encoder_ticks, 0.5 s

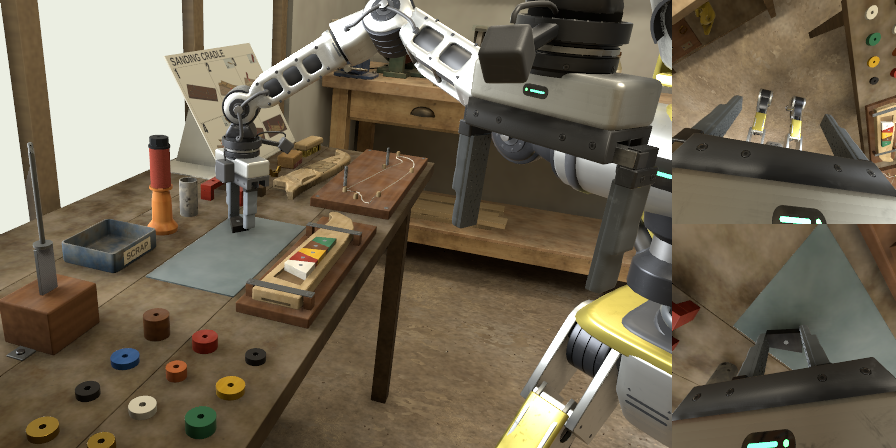R joints -10 114 -38 75 -46 56 140, 276 -652 22, 0 0 -100, -8 100 0, 44. L joints 126 20 -96 89 -57 97 -111, 401 43 277, 0 0 -100, 0 -100 0, 110. Torso joints 302. Camera 752 280 439, -55 -74 -37, -82 57 7
1935,3349,1612,2904,1521,2682,3639,44,3477,2271,953,3056,1404,3150,788,110,302

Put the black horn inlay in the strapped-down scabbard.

2013,3415,1588,2963,1522,2723,3528,34,3477,2271,954,3056,1404,3150,788,110,302
